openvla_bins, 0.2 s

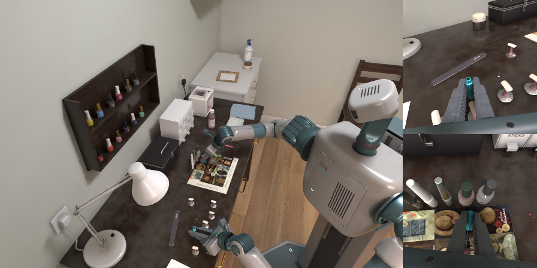R 12 142 1560, -41 54 74, 52 -52 67, 12. L -33 416 1192, -70 5 72, 61 -49 63, 15. Camera 1094, 0 -79 -62

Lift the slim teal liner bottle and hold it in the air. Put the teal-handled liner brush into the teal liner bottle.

128 128 128 128 128 128 17 128 128 128 128 128 128 18
